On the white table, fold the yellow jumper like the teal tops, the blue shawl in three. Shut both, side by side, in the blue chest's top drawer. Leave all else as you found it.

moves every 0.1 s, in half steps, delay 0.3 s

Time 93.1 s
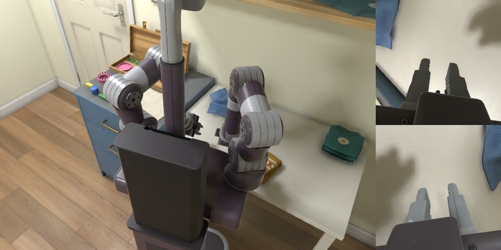C543 R543729476497576564526438574027e547618421 L518729485543576548473562426024e483617448

hold
hold
hold
R519492512490500497503 L498492520494498508506
R537484527483500493507 L495484542488498515509
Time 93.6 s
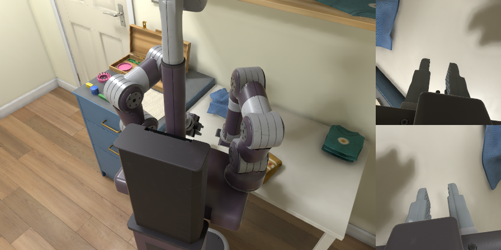C543 R544729476497576565527438574027e547618421 L518729485543576548473562426024e483617448

R543482532478500491500 L492480551487498517500
R543482534478498491503 L493482553488496519504
R544486542477496493500 L500486555485498518500
R544490548477494493504 L506488555484500516503
R537492540483496493500 L506492547488500513500
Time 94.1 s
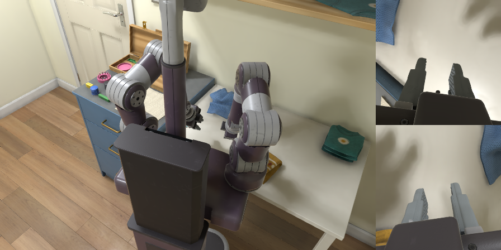C543 R552726482501585552523449583037e551613423 L517726496532585541467551420037e482612451

R527492529488498496500 L503494533493500509500
R522492522490498497500 L502494525494500506500
R520492521491496499500 L502492525494500506500
R520494521493496498500 L503494522494500506500
R513498512495498498500 L502500512
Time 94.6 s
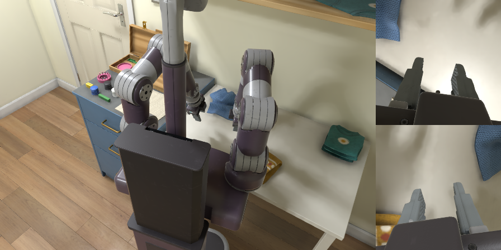C543 R561724492503592538518462591041e556609437 L519724507522592531462538416040e484612458

L498500501
hold
hold
hold
R501498502
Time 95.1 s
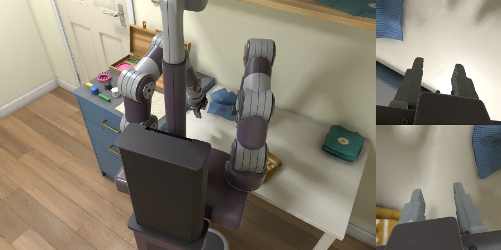C543 R564724495504594534516466593041e557607444 L519723510520594529461534415040e485612461

hold
R502498499500500500503 L502498499500500500504
R511496507497500497500 L504496505497500503500
R514496516493498498500 L502496518494500506500
R514496521492496501500e509506514 L500496525494500508500e520490540
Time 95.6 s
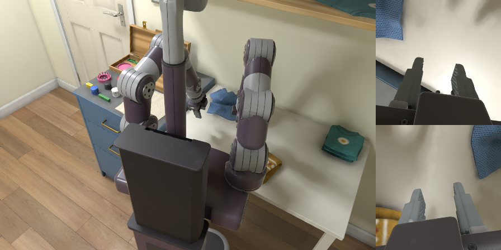C543 R564724495504594534515466593043e558607444 L520724510520594529461534415044e485612461

R516496522490496501500 L500496525494500506500
R518494521489496500500 L503496522494500506500
R522504533489492500500 L511504532492502507500
R526518550488486502500 L523520547489504506500
R528530562484484503500 L529528560487504505500
